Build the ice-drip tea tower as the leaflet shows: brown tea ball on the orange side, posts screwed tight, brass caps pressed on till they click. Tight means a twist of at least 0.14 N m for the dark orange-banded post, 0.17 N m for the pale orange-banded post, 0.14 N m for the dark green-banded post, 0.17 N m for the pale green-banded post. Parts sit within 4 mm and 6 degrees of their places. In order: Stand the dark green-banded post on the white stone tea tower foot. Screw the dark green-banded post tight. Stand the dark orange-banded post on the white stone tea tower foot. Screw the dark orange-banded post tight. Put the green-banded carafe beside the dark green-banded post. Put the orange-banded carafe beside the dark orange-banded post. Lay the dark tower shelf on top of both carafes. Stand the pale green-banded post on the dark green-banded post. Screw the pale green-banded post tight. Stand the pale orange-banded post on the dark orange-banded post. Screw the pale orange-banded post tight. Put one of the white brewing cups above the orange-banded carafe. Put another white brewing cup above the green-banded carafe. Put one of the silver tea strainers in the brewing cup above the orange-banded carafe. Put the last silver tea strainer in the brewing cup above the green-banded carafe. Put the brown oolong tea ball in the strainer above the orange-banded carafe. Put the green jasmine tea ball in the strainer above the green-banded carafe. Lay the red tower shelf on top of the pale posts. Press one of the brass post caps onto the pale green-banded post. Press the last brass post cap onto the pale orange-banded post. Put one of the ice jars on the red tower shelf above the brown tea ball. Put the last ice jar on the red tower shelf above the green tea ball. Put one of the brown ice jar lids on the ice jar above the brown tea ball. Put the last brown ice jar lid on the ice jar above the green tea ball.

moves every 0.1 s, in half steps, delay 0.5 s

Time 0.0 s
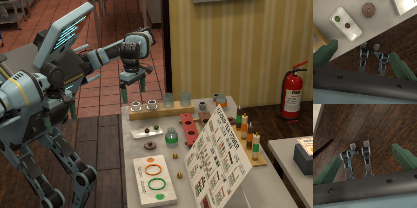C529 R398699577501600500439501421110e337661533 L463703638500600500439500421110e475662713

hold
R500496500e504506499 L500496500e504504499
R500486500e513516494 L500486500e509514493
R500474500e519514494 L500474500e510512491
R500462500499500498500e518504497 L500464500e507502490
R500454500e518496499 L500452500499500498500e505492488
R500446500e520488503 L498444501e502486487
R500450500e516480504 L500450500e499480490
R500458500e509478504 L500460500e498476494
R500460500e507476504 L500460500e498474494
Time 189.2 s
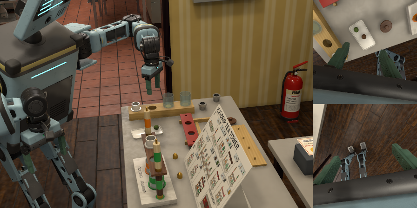C529 R403688502500600500432500426110e331644479 L483706657500600499453499412064e454650732

L445558579500490500500e402486523
L449556572502492499500e417486514
L456550560502492499500e436488507
L469542539500494500500e459492503
L482530524500496500500e480498501
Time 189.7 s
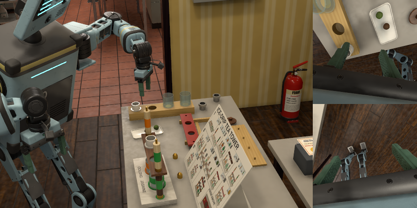C529 R403688502500600500432500426110e331643479 L471721682500600499463499407064e425649745

L491514511
L497504503
hold
hold
hold
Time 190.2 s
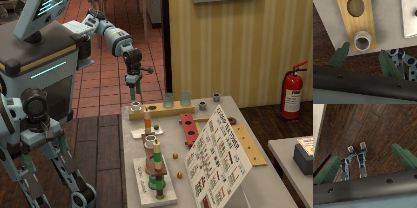C529 R403688502500600500432500426110e331643479 L460735697500600499470499405064e410646747

hold
L504516499
L503534497
L501544498
L500546500e524516498
L500538500e522510498
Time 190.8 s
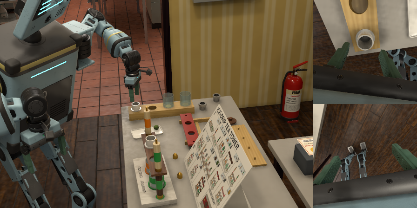C529 R403688502500600500432500426110e331643479 L459736698500600500471500404064e410646747

L500528500e526502495
L500514500
L500504500
hold
L500500500500500500474
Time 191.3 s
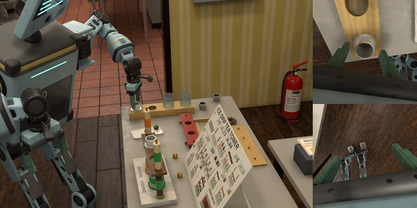C529 R403688502500600500432500426110e331643479 L460747698500600500471500404064e417649746

hold
hold
hold
hold
hold
L500500500500500500494
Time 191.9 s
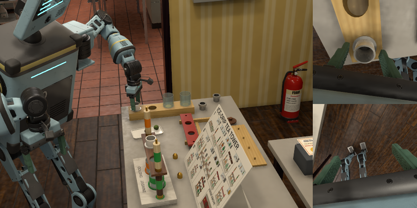C529 R403688502500600500432500426110e331643479 L460749698500600500471500404055e419649746

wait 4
L500480500
L500456500
L503428497e462480504
L512410492e464482504
L540416471500502500500e512496499
L569430450500504500500e564510493
L586444435500506500500e597520484
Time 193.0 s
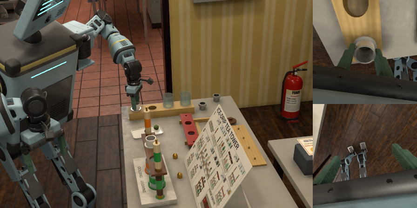C529 R403688502500600500432500426110e331643479 L460746698500600500471500404041e416647746

L588454428500506500500e609520474
L585458423500506500500e613516465
L582462420500506500500e613514452
L578464414499506498500
L575468409499508498500
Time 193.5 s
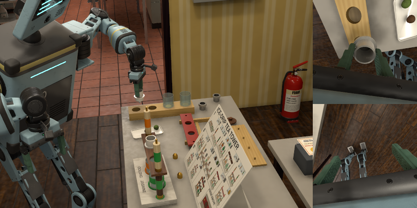C529 R403688502500600500432500426110e331643479 L468726692500600500469500405041e418646746

L567470405500508500500
L560470401500508500500
L553472396499508498500
L545474392499508498500e575494411
L536476391500508500500e567490405
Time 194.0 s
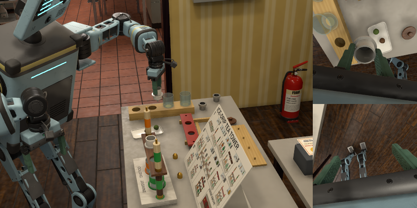C529 R403688502500600500432500426110e331644479 L493713668500600500463500407041e455650731

L527474385499508498500e559490403
L513480382499508498500e551492397
L505482382500508500500e541492400
L496482381500508500500
L487486383499508498500
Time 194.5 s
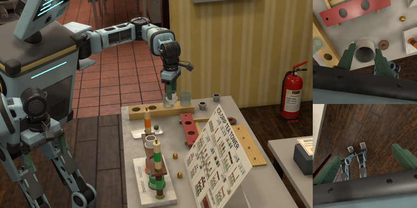C529 R403688502500600500432500426110e331644479 L506706642500600500456500410041e474650713

L474488383498508499500
L466492385498506499500
L461496386500506500500
L455498390500508500500e495492398
L448502392499508498500
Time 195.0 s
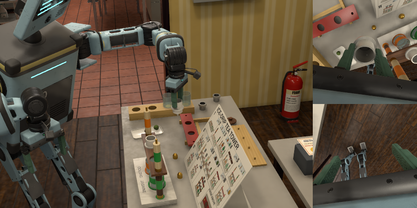C529 R403688502500600500432500426110e331643479 L509700606500600501449500414041e488647678

L445506397499506498500
L443516406498506501500
L451520420498504501500
L467526447
L480526472500502500500
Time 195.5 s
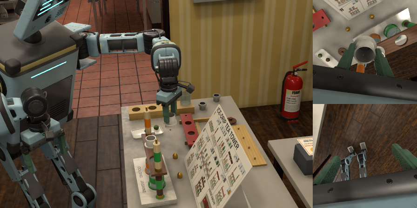C529 R403688502500600500432500426110e331643479 L498699575500600500443500418041e488646650

L491516490
hold
hold
L500518500
L499536498498500501500
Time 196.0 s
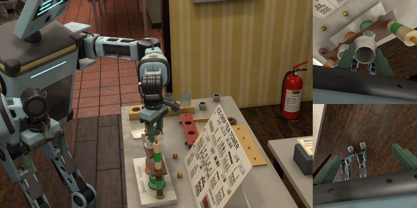C529 R403688502500600500432500426110e331643479 L486704554500600500440500420041e483649632

L499540498
L502536499
L500536500
L500536500
L500534500
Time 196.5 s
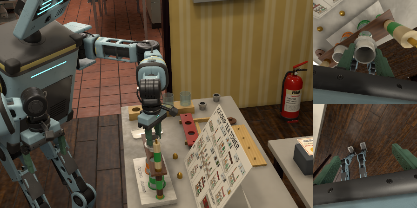C529 R403688502500600500432500426110e331643479 L485708553500600500440500420041e483652631

L500526500
L498516501
hold
hold
L500500500
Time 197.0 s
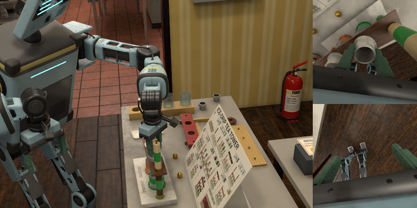C529 R403688502500600500432500426110e331643479 L485718553500600499440499420041e482657631

hold
hold
hold
L500500500500500500513
hold
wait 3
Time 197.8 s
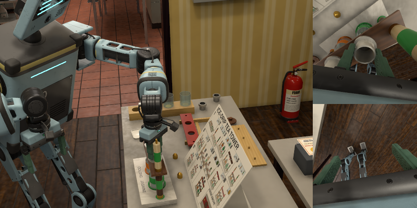C529 R403688502500600500432500426110e331643479 L485721553500600499440499420041e482658631

hold
L500482500
L501460502
L504434514499498498500
L507422531502494499512
L513430563500488500500
L519448592500484500500
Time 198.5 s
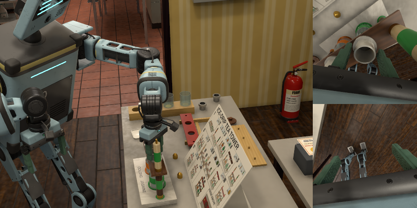C529 R403688502500600500432500426110e331643479 L485720553500600499440499420054e482657631

L523468608501482502500
L522482612501480502500
L523492614501480502500
L523498614502480499500
L523504614502480499500
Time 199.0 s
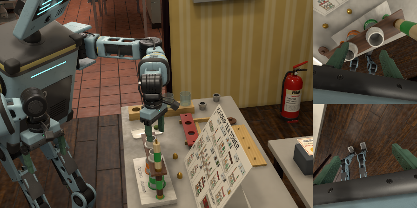C529 R403688502500600500432500426110e331643479 L488702566501600499446500416066e487648645

L523506614501480502500e484498608
L523510614501480502500e475498606
L522512612502480499500
L523514614502480499500
L522516612501482502500
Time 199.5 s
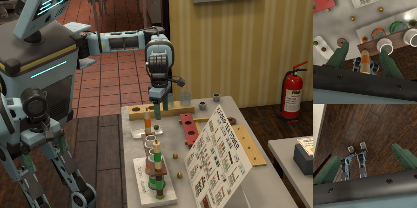C529 R403688502500600500432500426110e331643479 L494700597501600499463500407066e489648676

L524516610501480502500
L522518612500480500500
L523522614502480499500
L522522610502482499500
L522524610500482500500
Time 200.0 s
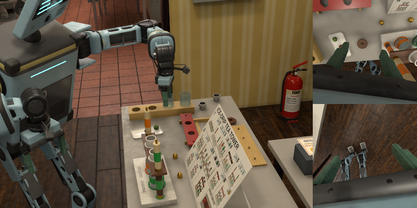C529 R403688502500600500432500426110e331643479 L501703629500600499481499402066e479649704

L524524610500480500500
L522526610502480499500
L522528612502480499500e453500540
L521528608500482500500e457502532
L522530610500482500500e464504527
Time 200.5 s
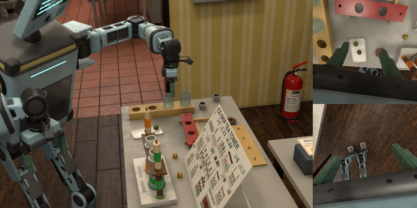C529 R403688502500600500432500426110e331643479 L508709660501600499500499400066e463650724

L523532608500480500500
L521536608502480499500
L521538608502482499500
L521540608500482500500
L521546606500482500500
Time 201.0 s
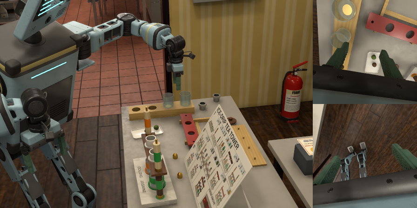C529 R403688502500600500432500426110e331644479 L513716687500600499517499401066e453649733

L520550602502482499500
L518552590502484499500
L516552572501488498500
L511546547501492498500
L507536525
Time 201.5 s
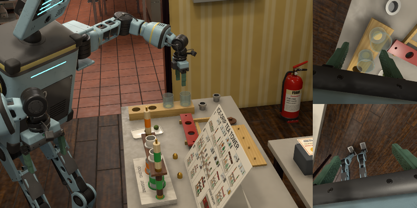C529 R403688502500600500432500426110e331643479 L520728720500600499536499407066e448649736

L502520508500498500500
L501506502
hold
hold
B501500500
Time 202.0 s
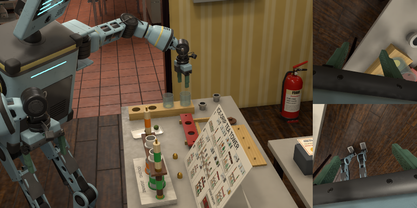C529 R403688502500600500432500426110e331643479 L524742737500600500545500411066e455651731

B507504500
B519509500
B533516500
B543521500
B550524500
B551524500
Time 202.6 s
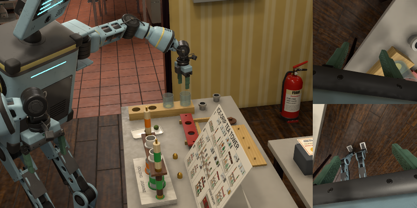C529 R404688502500600500432500426110e332643479 L525742737500600500546499411066e456652731

B549523500
B543521500
B534516500
B522510500
hold
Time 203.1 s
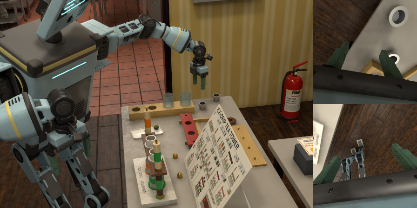C529 R430688497500600500432500426110e357643474 L551742732500600500546500411066e482652726

hold
hold
hold
hold
hold
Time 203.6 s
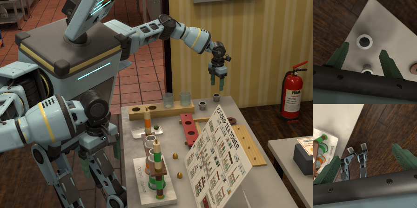C529 R449688493500600500432500426110e375643470 L569743728500600500546500411066e499652722

hold
hold
hold
hold
L502498499500494500500
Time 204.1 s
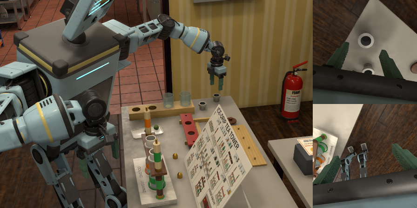C529 R447688494500600500432500426110e374643471 L568742729500600500546500411066e499652723

L504496499500488500500
L504498499500486500500
L503502497500490500500
L501502498500494500500
hold
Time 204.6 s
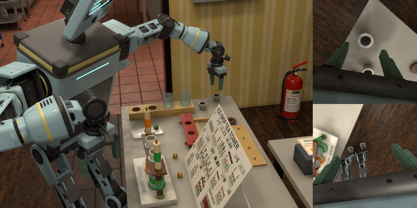C529 R447688494500600500432500426110e374643471 L568742729500600500547500412066e499652722

L500500500
hold
L500504500
L500518500
L500534500
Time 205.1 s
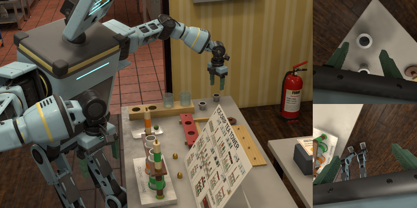C529 R447688494500600500432500426110e374643471 L569742728500600500554500416066e499652722

L500548500
L499554502
L501544502
L501530502
L500516500
hold
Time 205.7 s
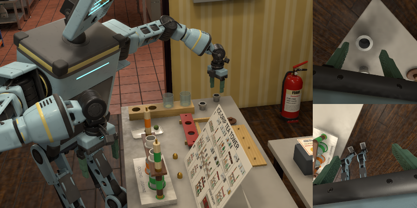C529 R447688494500600500432500426110e374643471 L568749728500600500554500416066e503654719

hold
L500500500502500499472
hold
hold
hold
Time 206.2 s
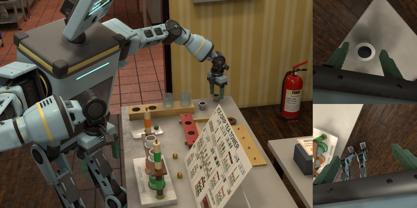C529 R447688494500600500432500426110e374643471 L568757728500600500554500416066e506657716

hold
hold
L499480498498500501494
L498458494498502501500
L495440474499506502500
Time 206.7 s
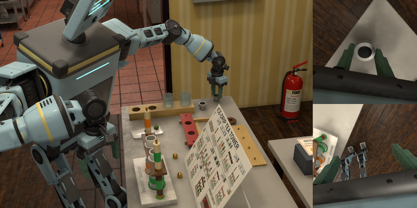C529 R447688494500600500432500426110e374643471 L568757728500600500554500416043e506657716

L492430448499510502500
L488432425500514500500
L483440407500516500500
L481448399500518500500
L480454396498520501500e490500509
L475458395498520501500e495504504
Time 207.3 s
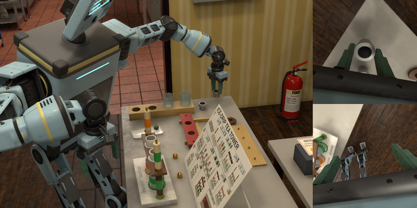C529 R447688494500600500432500426110e374643471 L567744722499600499551500414042e500652722

L472460396499522502500
L467464395499522502500
L465466395498522501500
L463468396500522500500
L461468397500522500500
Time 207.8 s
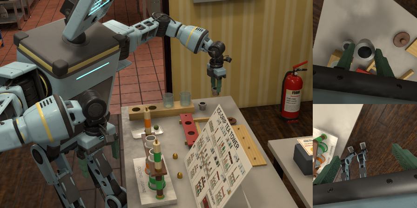C529 R447688494500600500432500426110e374643471 L563731698500600500536500407042e494649726

L457470398499522502500
L456470400499522502500
L452472399498522501500
L448472400498522501500
L446474403500522500500
